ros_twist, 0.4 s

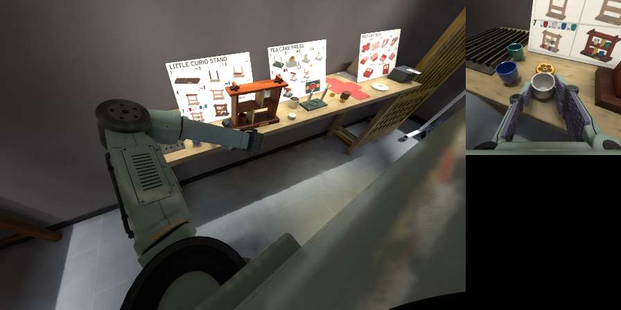R 713 -273 834, 87 16 -47, 18 -98 0, 40. Base. Camera 221 -43 1327, 54 -36 -76, -55 -83 0

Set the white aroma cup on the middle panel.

twist: {linear: {x: -0.057, y: -0.040, z: 0.089}, angular: {x: 0.00, y: 0.00, z: -0.09}}
gripper: {position: 0.031}
cmd_vel: {linear: {x: 0.000, y: 0.000}, angular: {z: 0.000}}
